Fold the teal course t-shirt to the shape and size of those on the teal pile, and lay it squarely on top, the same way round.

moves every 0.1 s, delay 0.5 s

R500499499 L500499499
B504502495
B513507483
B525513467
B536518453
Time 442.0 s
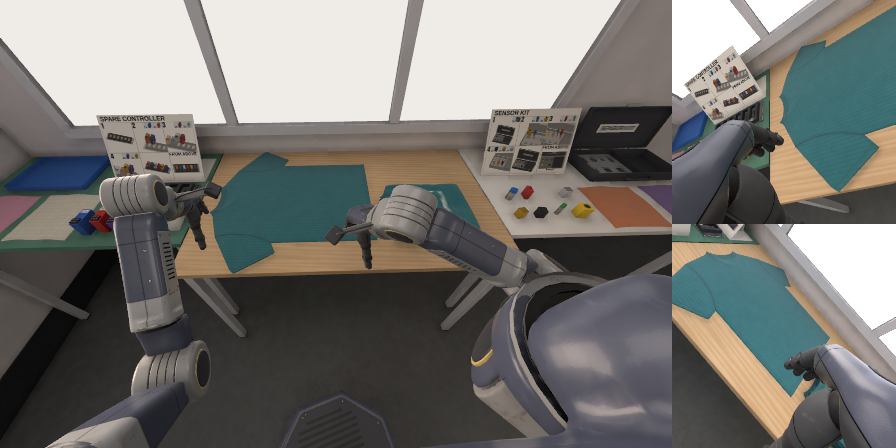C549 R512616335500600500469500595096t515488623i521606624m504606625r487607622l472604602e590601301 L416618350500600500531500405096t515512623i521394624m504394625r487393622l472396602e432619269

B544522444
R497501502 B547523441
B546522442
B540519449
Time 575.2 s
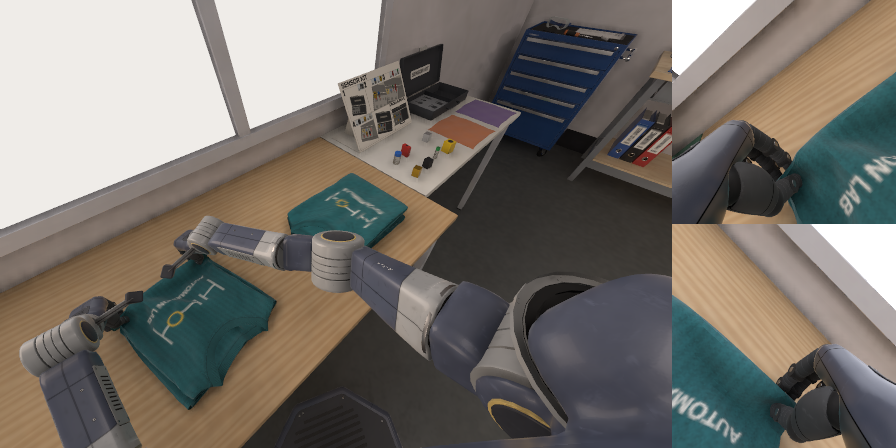C549 R398654348488599507414486550002t517541623i523559627m505558627r487551623l472550609e501593309 L366655305490599510574514434000t524457622i522439627m504444625r488450622l472449609e435634224

hold
Re498505495
Re498510491
Re497510490
Re496508490
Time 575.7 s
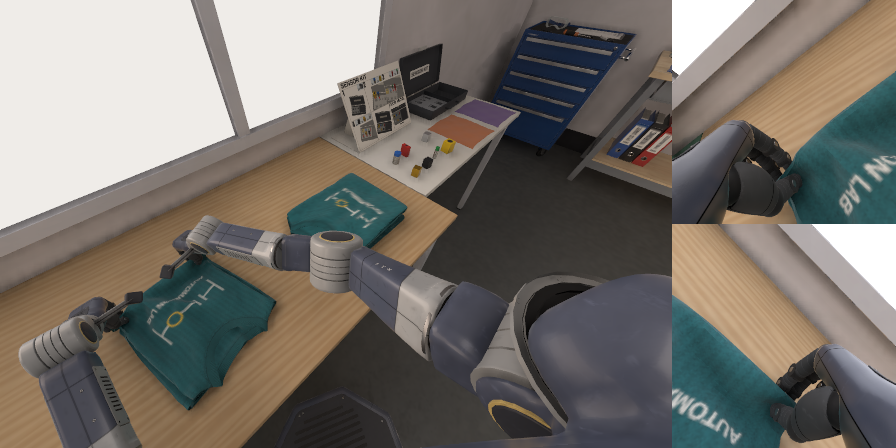C549 R398654348488599507414486549002t517541623i523559627m505558627r487551623l472550609e500593308 L366655304490599510574514434000t524457622i522439627m504444625r488450622l472449609e436634224

Re496507490
Re495507489
Re495506489
Re494505489
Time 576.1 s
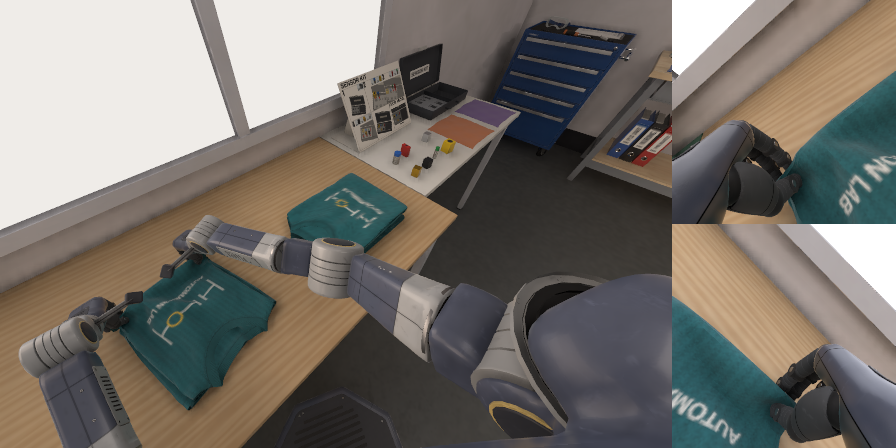C549 R398654348488599507414486549002t517541623i523559627m505558627r487551623l472550609e500595307 L366655304490599510574514434000t524457622i522439627m504444625r488450622l472449609e436634224

Re494504489
Re494503489
Re493502489
Re493501489
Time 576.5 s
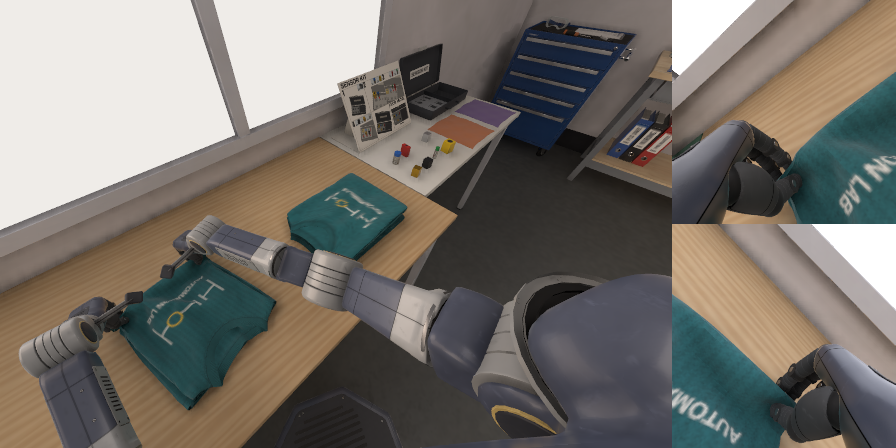C549 R398654348488599507414486549003t517541623i523559627m505558627r487551623l472550609e499599302 L366655305490599510574514434000t524457622i522439627m504444625r488450622l472449609e436634224

Re493500490
Re492500490
Re492499490
Re492497490
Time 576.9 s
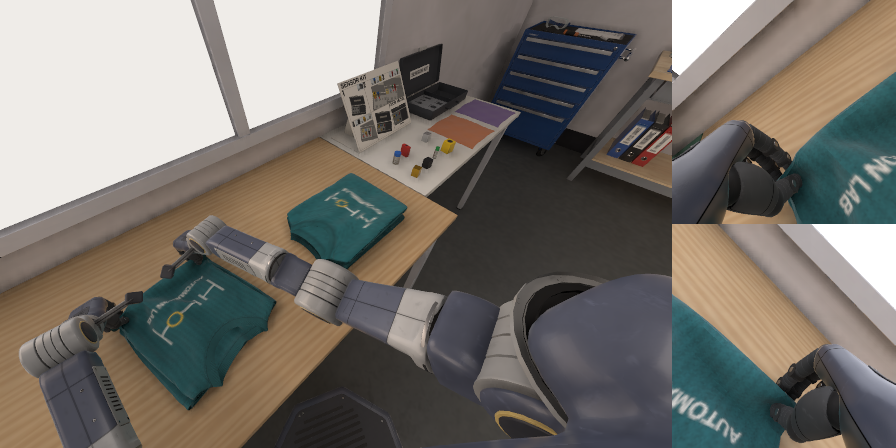C549 R398654348488599507414486549003t517541623i523559627m505558627r487551623l472550609e496601298 L366655305490599510574514434000t524457622i522439627m504444625r488450622l472449609e436634224

Re492496490
Re491496491
Re491495491
Re492494492
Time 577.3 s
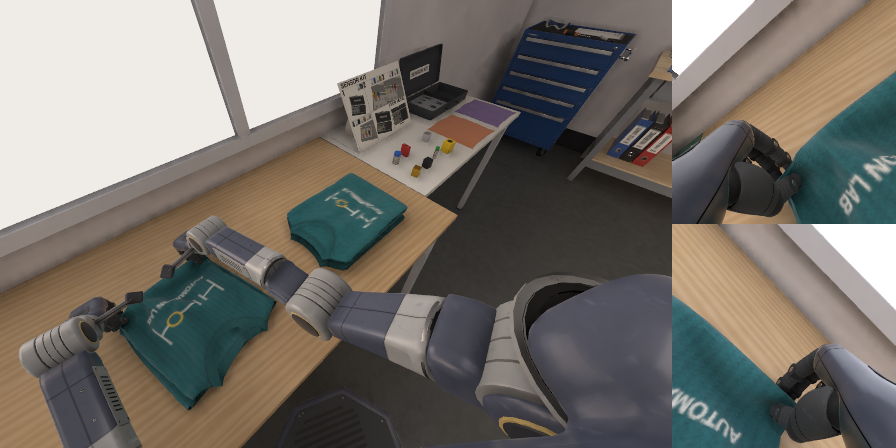C549 R398654348488599506414487549003t517541623i523559627m505558627r487551623l472550609e493602293 L366655305490599510574514434000t524457622i522439627m504444625r488450622l472449609e436634224

Re492494493
R504499500501502500500 L501499502500501500500
R506499501501504500500 L502498507500503501500
R508499503500505500500 L502498510500505501500
